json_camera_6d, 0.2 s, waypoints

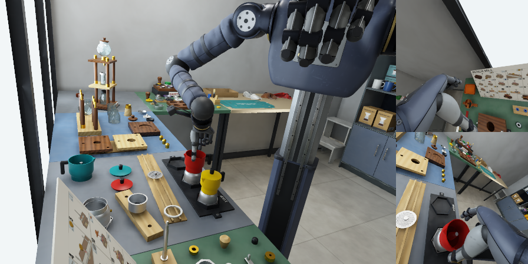R -8 73 961, -11 93 34, 14 -33 93, 86, tips 15 -4 125, 24 97 126, 6 97 125, -10 40 66, -21 39 59. L 118 -90 285, -11 93 35, 49 -25 83, 96, tips 15 12 123, 21 -106 124, 4 -106 125, -13 -107 122, -28 -104 102. Base. Camera 538, 11 -93 -35
{"right": {"position": [-0.008, 0.073, 0.961], "rotation": [-0.983, -0.154, 0.098, 0.144, -0.327, 0.934], "gripper": 0.086, "thumb": [0.015, -0.004, 0.125], "index": [0.024, 0.097, 0.126], "middle": [0.006, 0.097, 0.125], "ring": [-0.010, 0.040, 0.066], "little": [-0.021, 0.039, 0.059]}, "left": {"position": [0.118, -0.090, 0.285], "rotation": [-0.862, -0.265, 0.432, 0.495, -0.252, 0.832], "gripper": 0.096, "thumb": [0.015, 0.012, 0.123], "index": [0.021, -0.106, 0.124], "middle": [0.004, -0.106, 0.125], "ring": [-0.013, -0.107, 0.122], "little": [-0.028, -0.104, 0.102]}, "base": [0.000, 0.000, 0.000]}

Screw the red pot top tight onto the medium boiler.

{"right": {"position": [-0.009, 0.085, 0.966], "rotation": [-0.989, -0.142, 0.045, 0.091, -0.338, 0.937], "gripper": 0.087, "thumb": [0.015, -0.004, 0.125], "index": [0.024, 0.097, 0.126], "middle": [0.006, 0.098, 0.125], "ring": [-0.010, 0.040, 0.065], "little": [-0.022, 0.039, 0.059]}, "left": {"position": [0.118, -0.091, 0.286], "rotation": [-0.862, -0.265, 0.433, 0.495, -0.252, 0.832], "gripper": 0.096, "thumb": [0.015, 0.012, 0.123], "index": [0.021, -0.106, 0.124], "middle": [0.004, -0.106, 0.125], "ring": [-0.013, -0.107, 0.122], "little": [-0.028, -0.104, 0.102]}, "base": [0.000, 0.000, 0.000]}
